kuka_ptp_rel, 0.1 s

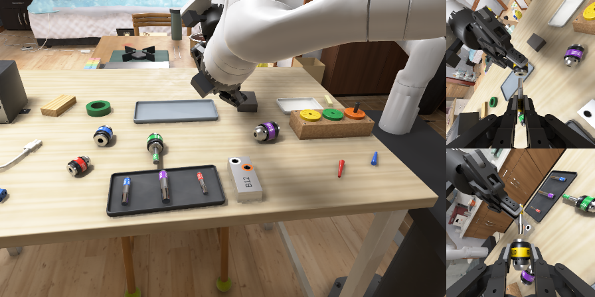R joints -10 61 -44 42 -16 81 33, 672 -51 170, -15 79 -59, 65 -38 -66, 29. L joints -16 54 -50 62 -13 54 130, 698 41 177, 14 -79 -59, -65 38 -66, 9. Camera 708 609 413, -5 -83 -56, -100 3 5

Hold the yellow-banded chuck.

R: GRIP(0.0)
L: PTP_REL {A1 0.01, A2 -0.07, A3 -0.03, A4 0.20, A5 -0.02, A6 -0.18, A7 -0.02}
L: GRIP(0.5)
